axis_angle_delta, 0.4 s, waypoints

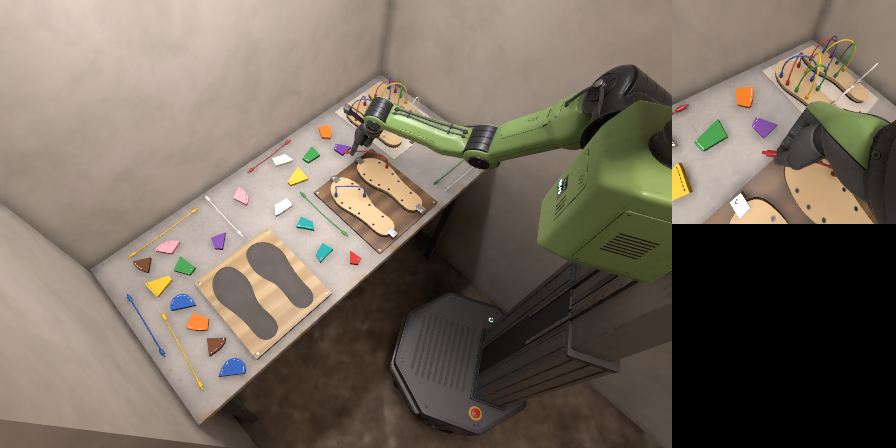R 584 -329 76, 28 36 -89, 0 -93 -38, 0, tips 15 38 125, 17 51 126, 7 44 69, -10 41 61. Base. Camera 367 495 1105, 15 -47 -87, -94 -33 1

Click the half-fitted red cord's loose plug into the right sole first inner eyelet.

position: -0.7 -0.2 1.1; rotation: -0.36 -0.06 0.93 16.1; thumb: 0.0 1.0 -0.3; index: 0.1 -0.7 -0.3; middle: 0.0 0.0 -0.1; ring: 0.0 0.0 0.0
